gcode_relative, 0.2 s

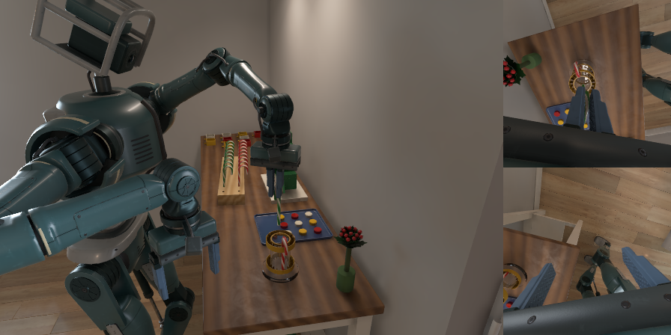R 301 -345 240, 0 0 -100, -77 -64 0, 96. L 465 -107 301, -1 1 -100, -96 27 1, 8. Base. Camera 458 -819 679, -6 91 -40, 100 6 -3

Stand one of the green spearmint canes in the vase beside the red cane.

T2 G91 G1 X2.8 Y-6.9 Z-6.0 A-0.2 B0.1 C3.7 S7.5
